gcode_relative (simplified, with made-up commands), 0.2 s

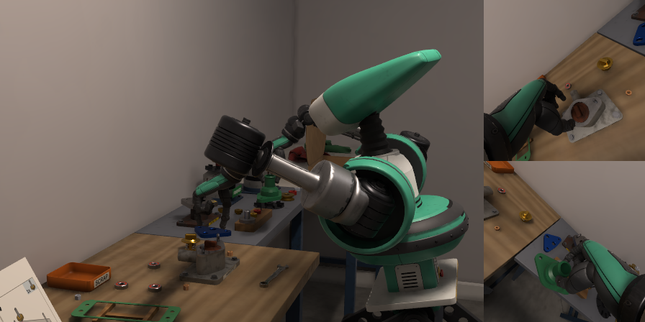R 441 -377 173, 0 2 -100, 99 17 0, 14, tips 15 27 124, 15 67 125, 7 45 62, -10 42 56, -22 42 51. L 484 8 131, 1 0 -100, -100 0 -1, 29, tips 15 -16 125, 15 -77 126, 6 -44 74, -10 -40 66, -22 -39 60. Base. Camera -102 1554 575, 31 -94 -17, -95 -31 1

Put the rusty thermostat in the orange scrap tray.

T1 G91 G1 X-0.3 Y-0.4 Z-0.3 A0.0 B0.0 C0.0 S0.3
T2 G91 G1 X0.4 Y-3.6 Z-15.2 A0.0 B0.0 C0.0 S29.2
